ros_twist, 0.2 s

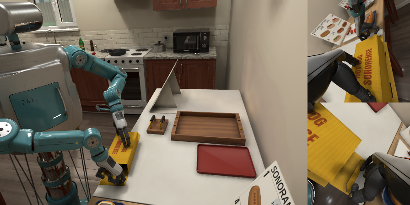R 446 77 14, -31 -21 -93, 78 50 -37, 27, tips 16 17 107, 16 75 107, 6 43 74. L 321 255 78, 1 1 -100, -95 31 0, 96, tips 16 12 123, 21 -105 125, 5 -103 126. Base. Camera 1086 -250 670, -66 63 -41, 71 70 -7

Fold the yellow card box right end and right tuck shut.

right_twist: {linear: {x: 0.001, y: 0.001, z: 0.006}, angular: {x: 0.00, y: 0.00, z: -0.02}}
right_gripper: {position: 0.028}
right_thumb: {thumb_x: 0.000, thumb_y: 0.000, thumb_z: 0.000}
right_index: {index_x: -0.002, index_y: 0.005, index_z: 0.000}
right_middle: {middle_x: 0.000, middle_y: 0.000, middle_z: 0.000}
left_twist: {linear: {x: 0.000, y: 0.000, z: 0.000}, angular: {x: 0.00, y: 0.00, z: 0.00}}
left_gripper: {position: 0.096}
left_thumb: {thumb_x: 0.000, thumb_y: 0.000, thumb_z: 0.000}
left_index: {index_x: 0.000, index_y: 0.000, index_z: 0.000}
left_middle: {middle_x: 0.001, middle_y: -0.011, middle_z: -0.004}
cmd_vel: {linear: {x: 0.000, y: 0.000}, angular: {z: 0.00}}
